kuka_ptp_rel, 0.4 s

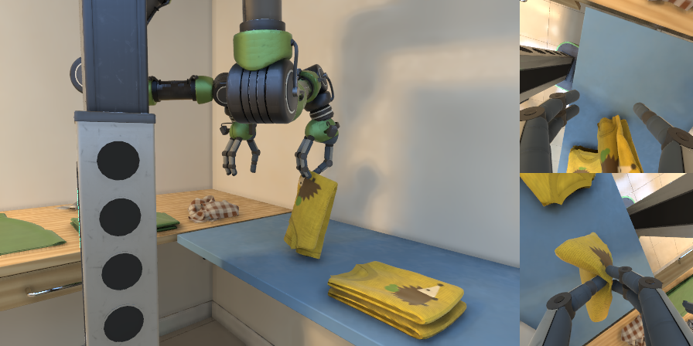R joints -41 -2 110 -20 -92 -128, 364 13 1030, -25 7 -97, -94 24 26, 0, tips 0 -7 144, 12 7 147, -12 11 146. L joints -25 -42 135 -31 -66 -128, 253 197 1027, -1 0 -100, 93 37 -1, 76, tips 0 47 146, 12 -45 147, -12 -46 147. Torso joints 833. Base. Camera -178 -701 1133, 48 87 -12, 88 -48 2

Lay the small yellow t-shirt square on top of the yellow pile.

R: PTP_REL {A1 2.04, A2 -3.95, A3 4.61, A4 -2.18, A5 -3.99, A6 8.29}
L: GRIP(75.9)
